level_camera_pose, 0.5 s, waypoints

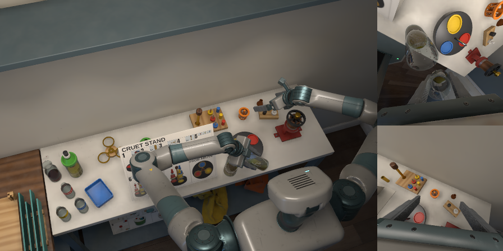R 434 1459 956, -31 85 42, 81 1 58, 128. L 369 1536 686, 62 78 4, 31 -30 90, 55. Base. Camera 1678, 4 87 49, 100 -4 0
R609865489469585542581501558128 L592884421562578504531470590055 B500500500

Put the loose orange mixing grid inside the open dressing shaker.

R590888500497600506594500534088 L592885422530595508540480589045
